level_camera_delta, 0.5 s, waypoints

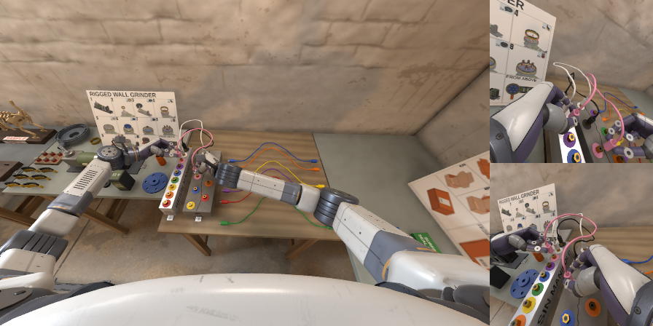R -202 546 401, -76 65 3, 4 1 100, 3, tips 15 34 124, 16 59 126, 7 45 62, -11 43 56, -22 42 50. L -298 527 475, 88 47 -3, -4 0 -100, 3, tips 13 -34 124, 16 -59 126, 6 -45 62, -10 -43 56, -22 -42 51. Base. Head 0 52. Camera 655, 0 78 62, 100 0 0

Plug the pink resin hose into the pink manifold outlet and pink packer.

R499509500507500499497t500509497i501490497r500500500l500500501 L499508501498501491497t502491497i502510496m500500500r500500500l500500500 B500500500 E499500
